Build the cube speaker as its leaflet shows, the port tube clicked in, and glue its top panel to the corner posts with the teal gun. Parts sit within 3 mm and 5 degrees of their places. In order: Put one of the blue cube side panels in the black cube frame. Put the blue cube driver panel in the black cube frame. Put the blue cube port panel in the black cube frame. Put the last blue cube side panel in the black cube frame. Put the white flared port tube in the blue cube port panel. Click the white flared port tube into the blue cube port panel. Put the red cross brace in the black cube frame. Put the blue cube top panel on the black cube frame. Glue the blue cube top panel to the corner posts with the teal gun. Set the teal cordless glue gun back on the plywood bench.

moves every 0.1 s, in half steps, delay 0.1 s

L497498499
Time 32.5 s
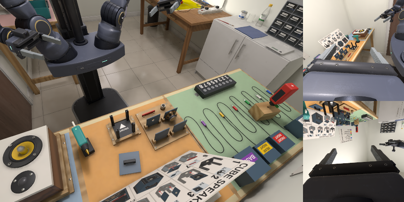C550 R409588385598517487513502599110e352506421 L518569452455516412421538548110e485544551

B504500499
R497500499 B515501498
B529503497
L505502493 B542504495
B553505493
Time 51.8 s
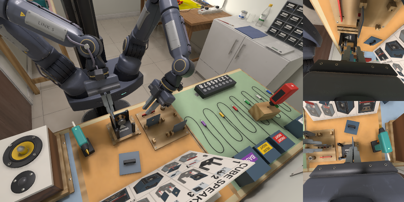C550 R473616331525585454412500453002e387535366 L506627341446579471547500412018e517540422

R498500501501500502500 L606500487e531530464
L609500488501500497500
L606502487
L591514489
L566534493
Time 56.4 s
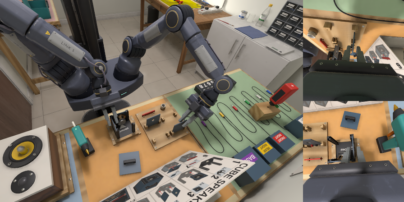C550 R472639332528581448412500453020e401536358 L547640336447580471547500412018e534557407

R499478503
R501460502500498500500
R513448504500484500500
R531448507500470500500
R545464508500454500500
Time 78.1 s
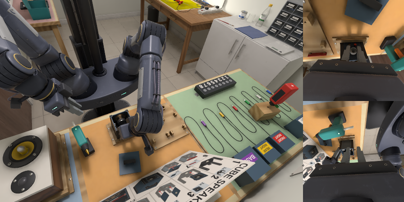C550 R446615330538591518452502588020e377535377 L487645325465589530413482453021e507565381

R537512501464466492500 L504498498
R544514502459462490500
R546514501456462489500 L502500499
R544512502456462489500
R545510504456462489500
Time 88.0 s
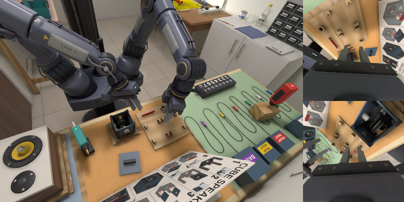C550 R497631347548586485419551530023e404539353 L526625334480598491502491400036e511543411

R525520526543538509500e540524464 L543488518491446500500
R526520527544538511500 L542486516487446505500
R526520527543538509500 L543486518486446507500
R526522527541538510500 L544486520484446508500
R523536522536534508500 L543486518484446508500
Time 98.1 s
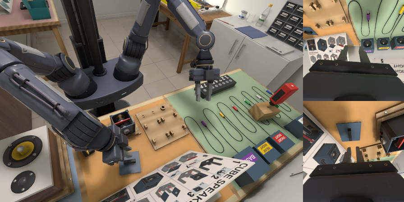C550 R493638300545589509480500598015e403555330 L565614349509576436599500514036e513535439

R502518495
hold
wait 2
R498498501500500500517
hold
hold
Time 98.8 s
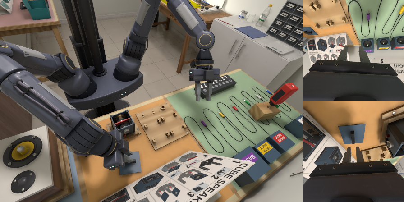C550 R494642298546588508482500598015e404557328 L565614349509576436599500514036e513535439

hold
hold
hold
R499510503
R499528503
R498542501
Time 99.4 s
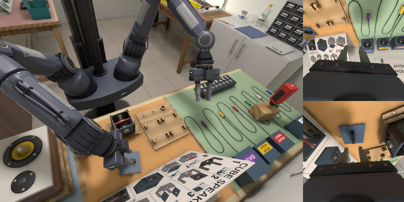C550 R494643298546588508482500598032e404558327 L565614349509576436599500514036e513535439

R498544501
R499540503
R498528501
R496516502
R498506501
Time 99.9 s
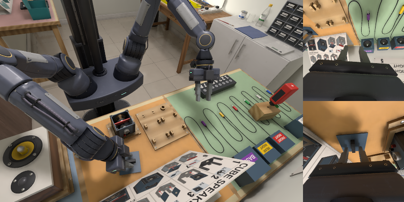C550 R494653298546588509482500598032e406561324 L565614349509576436599500514036e513535439

hold
hold
hold
R498498501500502500474 L499498503500500500531
hold
R499498503500500500500
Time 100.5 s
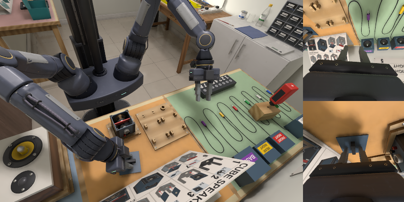C550 R494654298546588508482500598032e406562324 L565614349509577436599500514036e513535439

hold
hold
L498498501
hold
hold
L487500498500496504500
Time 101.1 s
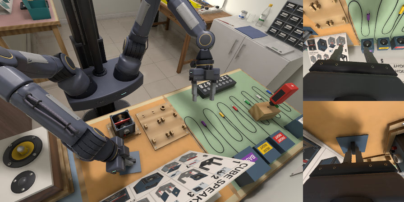C550 R494654298546588508482500598011e406562324 L565614349509577436599500514067e513535439

L469504493499490516500
R498488501 L445506486499482528500
R498474501 L424508479500474538500
R498452501 L410508475501470545500
R500430500e487480518 L407510474500468547500
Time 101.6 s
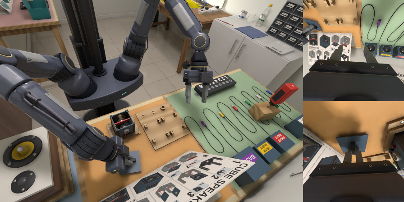C550 R494652298546588508482500598011e406561325 L555615346503577437595518526067e511534439

R501414502500492500500 L408510476500468547500
R499404503500480500500 L407510474500468547500e480496483
R497402504500470500500 L409508473502468546500
R497402504500462500500 L407510474506468546500
R499422503500464500500 L408510476511470546500
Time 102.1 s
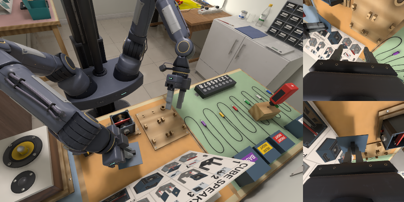C550 R493630298545588514471500596011e403556329 L531618339488576436568553551067e506533436

R499452503500476500500 L409510477514470544500
R499474503500488500500 L408510476514470544500
L409510477514470544500
L409510477517470545500
R500500500500500500500 L411508476517470545500e469504462
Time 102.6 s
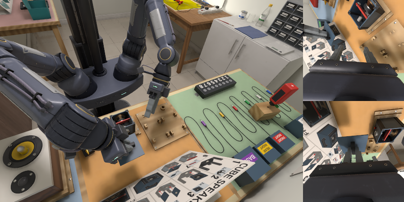C550 R493618299541588522453500588011e404556329 L507622332474576440525565572067e499533429

L410508475519470544500e466506461
L411508476521470541500e462508461
R499498503 L409510477526470541500
L412510478528472537500
L412510478531472538500
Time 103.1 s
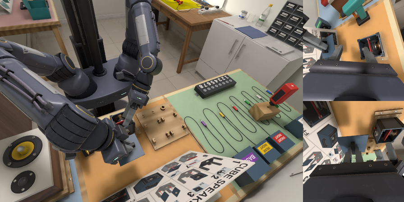C550 R493618298541588522453500588011e404556329 L484624326461575446480550584067e489535419

L409508477531470538500
L412510478530470536500
L413512480530472536500
L427520482526476532500e468522460
L453534488516484521500e481522463
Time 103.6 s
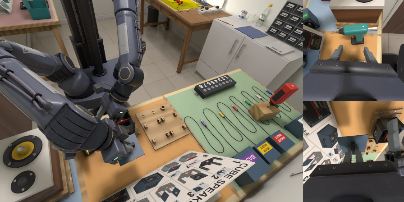C550 R493618298541588522453500588011e404556329 L460628320449574456446513583067e479539409

L478534496507492510500
L494518501503496505500
hold
hold
hold
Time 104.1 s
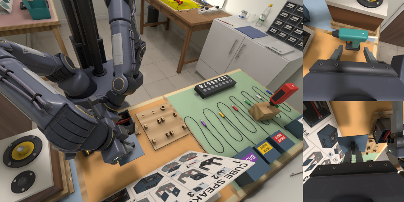C550 R493618298541588522453500588011e404556329 L453634318445572458439499579067e476543404

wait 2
R502498504 L502498504
hold
R502498504
R502498504
hold
L498500501
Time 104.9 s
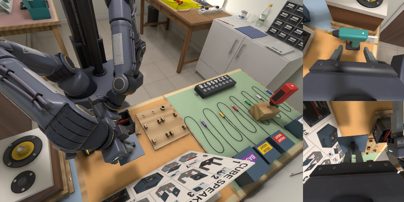C550 R494618299541588522453500588011e404556329 L454634318445572458439500579067e476542404

L487514493
L476528483
L470536477499500498500
L466538475
L471534479
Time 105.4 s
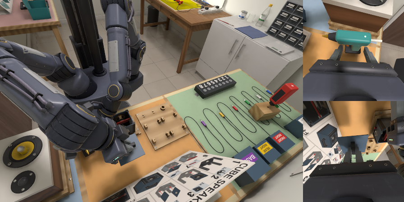C550 R494618299541588522453500588011e405556329 L448640314445572458439500579067e474546399

L477526482498500501500
L483518489
L487512493
hold
L498500501
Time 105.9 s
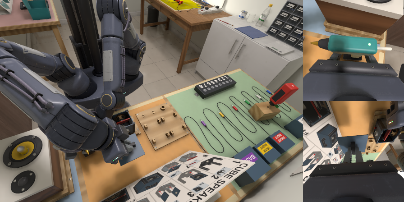C550 R494618299541588522453500588011e405556329 L443645310445572457439500579067e472551393

hold
hold
L501498502500500500496
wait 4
L502498504500500500496
hold
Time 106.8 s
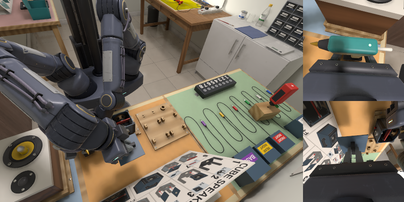C550 R494618299541588522453500588011e405556329 L443646310445572457439500579063e471551393

L501498502500500500496
hold
L499500503500500500496
hold
L499500503500500500496
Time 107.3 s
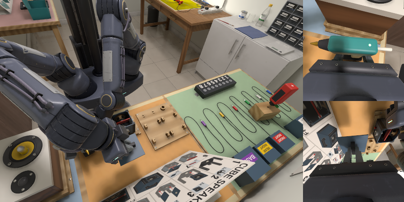C550 R494618299541588522453500588011e405556329 L443646310445572458439500579051e471551393

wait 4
R484498495 L499482503e491496509
R465498485 L500460504e490488519
R443496473 L502430504e493476531
R431496468 L505416509505498504500e498472535
R425498465 L513422525520496512500
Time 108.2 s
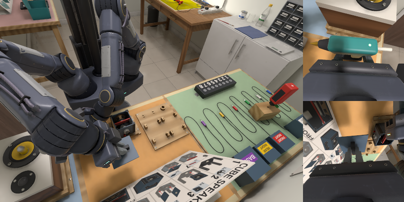C550 R489618296541588522453500588011e401556329 L443641310445572458439500579051e470548397

R431498468 L518442543533492521500
R452500478 L525462552542490525500
R472498490500498500500e486508494 L524474555544492529500
R488498495 L524480555544492529500
L524480555546492528500
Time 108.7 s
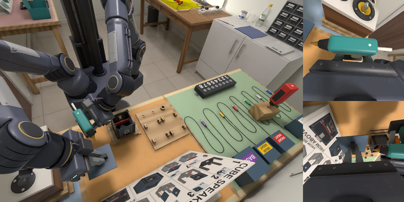C550 R472618288541588522452500588011e393555330 L448625320435571475437467570051e475544402

L524480555546492528500
L523480553543492527500
R500498504 L523484553543490527500e528508488
L521492548540492524500
L517510536530494518500
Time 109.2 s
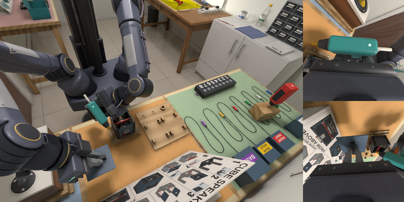C550 R472618288541588522452500588011e392556330 L454621333420560496445429544051e483544400

L508522520517498511500
L503518510
hold
hold
hold
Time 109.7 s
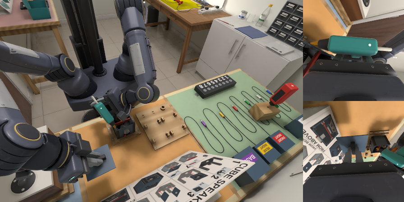C550 R472618288541588522452500588011e392556330 L456624338415552502451418531051e486547396

L501506502500500500490
L501514502
L500512504
L500504504500498500500
hold
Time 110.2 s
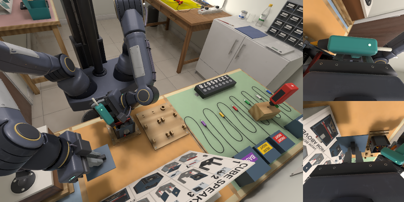C550 R472618288541588522452500588011e392556330 L456627338415552502451419531046e486548395

L501496502500500500490
L501496502500500500490
L501496502500500500490
L502498504500500500490
L502498504500500500490
hold
L501496502500500500507
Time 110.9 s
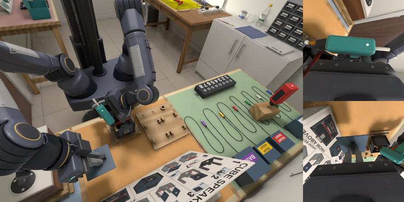C550 R472618288541588522452500588011e392556330 L456627338415553502450419530043e486548395

hold
hold
hold
L500498504500500500507
hold
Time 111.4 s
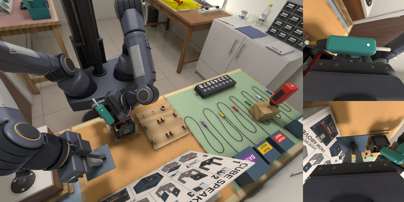C550 R472618288541588522452500588011e392556330 L456627338415553502450419530047e486547395

L501498502500500500507
L501496502
L501496502498500501507
hold
L500498504500500500507
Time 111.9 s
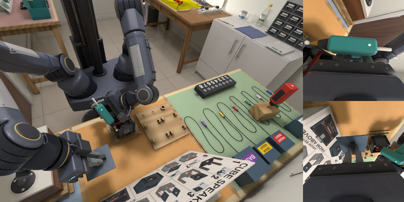C550 R472618288541588522452500588011e392556330 L456627338415553502450419531050e486547396

L503496505
L520486512500500500507
L542478523
L563482535
L569494541e528494510
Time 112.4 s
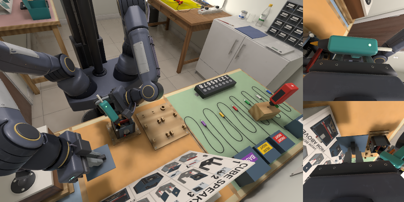C550 R472618288541588522452500588011e392556330 L462624341415553502450419530051e488546398

L559508535
L537516524
L520514512
hold
hold
